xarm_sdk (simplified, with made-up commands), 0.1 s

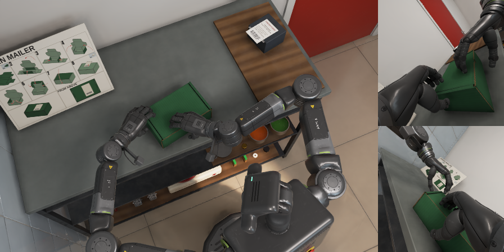R 529 30 932, 41 24 -88, 76 45 47, 70, tips 15 4 124, 21 89 126, 4 90 125, -12 90 121, -27 88 110. L 622 115 952, 24 -50 -83, -35 75 -56, 45, tips 15 -17 124, 21 -76 125, 4 -77 125, -12 -77 121, -28 -79 109. Base. Camera 30 275 2191, 36 -20 -91, -56 -83 -4
right.set_servo_cartesian([528.5, 30.2, 931.8, 151.7, 0.2, 120.5])
right.set_gripper_position(622)
right.move_thumb(14.7, 4.3, 124.4)
right.move_index(21.3, 89.4, 125.6)
right.move_middle(4.0, 89.8, 125.2)
right.move_ring(-12.4, 89.8, 121.3)
right.move_little(-27.0, 87.6, 109.6)
left.set_servo_cartesian([622.2, 115.1, 951.8, -146.2, -0.1, -154.8])
left.set_gripper_position(402)
left.move_thumb(14.9, -16.5, 124.1)
left.move_index(21.5, -76.4, 125.3)
left.move_middle(3.7, -77.4, 125.0)
left.move_ring(-12.4, -77.4, 121.4)
left.move_little(-27.8, -79.3, 109.4)
base.move(0.0, 0.0, 0.0)

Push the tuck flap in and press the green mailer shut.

right.set_servo_cartesian([523.0, 12.5, 967.6, 151.7, 0.1, 119.7])
right.set_gripper_position(436)
right.move_thumb(14.7, 16.2, 124.4)
right.move_index(21.3, 78.5, 125.6)
right.move_middle(3.9, 77.6, 125.2)
right.move_ring(-12.4, 77.3, 121.3)
right.move_little(-27.5, 79.1, 109.3)
left.set_servo_cartesian([623.2, 115.6, 965.1, -146.2, 0.0, -154.8])
left.set_gripper_position(314)
left.move_thumb(14.9, -21.4, 124.1)
left.move_index(21.4, -71.5, 125.3)
left.move_middle(3.7, -72.5, 125.0)
left.move_ring(-12.4, -72.5, 121.4)
left.move_little(-27.8, -75.4, 109.4)
base.move(0.2, -0.1, 0.0)
